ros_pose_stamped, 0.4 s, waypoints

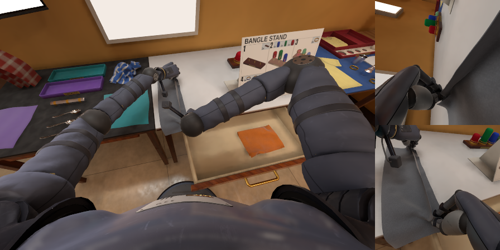R 440 -2 807, 14 36 -92, 85 -52 -7, 0, tips 15 44 124, 22 52 126, 5 49 126, -13 47 121, -28 49 109. L 786 44 810, 69 1 -72, -31 91 -28, 0, tips 14 -47 123, 22 -52 126, 4 -45 125, -13 -47 122, -28 -49 109. Base. Head -3 58. Camera 119 -4 1303, 53 -3 -85, -5 -100 0
right_pose: {position: {x: 0.4399, y: -0.0018, z: 0.8068}, orientation: {x: -0.859, y: -0.472, z: -0.152, w: 0.126}}
right_gripper: {position: 0.0000}
right_thumb: {thumb_x: 0.0152, thumb_y: 0.0440, thumb_z: 0.1241}
right_index: {index_x: 0.0217, index_y: 0.0520, index_z: 0.1262}
right_middle: {middle_x: 0.0049, middle_y: 0.0487, middle_z: 0.1260}
right_ring: {ring_x: -0.0126, ring_y: 0.0466, ring_z: 0.1215}
right_little: {little_x: -0.0280, little_y: 0.0492, little_z: 0.1093}
left_pose: {position: {x: 0.7861, y: 0.0436, z: 0.8104}, orientation: {x: -0.201, y: 0.906, z: -0.073, w: 0.365}}
left_gripper: {position: 0.0000}
left_thumb: {thumb_x: 0.0142, thumb_y: -0.0469, thumb_z: 0.1232}
left_index: {index_x: 0.0216, index_y: -0.0525, index_z: 0.1262}
left_middle: {middle_x: 0.0045, middle_y: -0.0454, middle_z: 0.1246}
left_ring: {ring_x: -0.0127, ring_y: -0.0473, ring_z: 0.1216}
left_little: {little_x: -0.0281, little_y: -0.0486, little_z: 0.1094}
base: {forward: 0.0000, left: 0.0000, turn_left: 0.000}
head: {pan: -0.054, tilt: 1.012}

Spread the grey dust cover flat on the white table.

right_pose: {position: {x: 0.4409, y: -0.0065, z: 0.8066}, orientation: {x: -0.859, y: -0.471, z: -0.152, w: 0.126}}
right_thumb: {thumb_x: 0.0210, thumb_y: 0.0842, thumb_z: 0.0987}
right_index: {index_x: 0.0185, index_y: 0.0265, index_z: 0.1130}
right_middle: {middle_x: 0.0050, middle_y: 0.0347, middle_z: 0.1176}
right_ring: {ring_x: -0.0126, ring_y: 0.0465, ring_z: 0.1215}
right_little: {little_x: -0.0275, little_y: 0.0498, little_z: 0.1093}
left_pose: {position: {x: 0.7872, y: 0.0381, z: 0.8102}, orientation: {x: -0.205, y: 0.905, z: -0.071, w: 0.365}}
left_thumb: {thumb_x: 0.0215, thumb_y: -0.0844, thumb_z: 0.0988}
left_index: {index_x: 0.0186, index_y: -0.0265, index_z: 0.1129}
left_middle: {middle_x: 0.0052, middle_y: -0.0344, middle_z: 0.1177}
left_ring: {ring_x: -0.0127, ring_y: -0.0477, ring_z: 0.1216}
left_little: {little_x: -0.0280, little_y: -0.0485, little_z: 0.1094}
base: {forward: -0.0001, left: 0.0000, turn_left: 0.000}
